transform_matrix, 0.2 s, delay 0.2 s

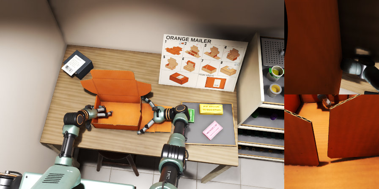R 555 -113 24, 2 91 -40, 100 -1 3, 126, tips 0 -97 130, 12 96 133, -12 96 133. L 573 104 15, 59 -31 -74, 16 95 -27, 41, tips 0 20 131, 12 -70 139, -12 -7 126. Base. Camera 41 -193 1398, 42 5 -91, 12 -99 0
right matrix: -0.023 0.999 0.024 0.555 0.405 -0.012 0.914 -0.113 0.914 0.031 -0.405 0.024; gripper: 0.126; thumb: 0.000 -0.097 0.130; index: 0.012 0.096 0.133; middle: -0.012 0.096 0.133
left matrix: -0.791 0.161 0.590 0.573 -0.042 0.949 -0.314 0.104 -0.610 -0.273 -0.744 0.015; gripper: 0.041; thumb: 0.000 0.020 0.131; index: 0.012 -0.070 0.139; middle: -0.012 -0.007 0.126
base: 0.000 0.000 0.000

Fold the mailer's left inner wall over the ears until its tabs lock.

right matrix: -0.030 0.999 0.024 0.555 0.404 -0.009 0.915 -0.113 0.914 0.037 -0.404 0.024; thumb: 0.000 -0.095 0.131; middle: -0.012 0.097 0.132
left matrix: -0.767 0.197 0.611 0.570 -0.036 0.937 -0.347 0.104 -0.641 -0.288 -0.712 0.014; gripper: 0.026; thumb: 0.000 0.015 0.129; middle: -0.012 -0.005 0.125
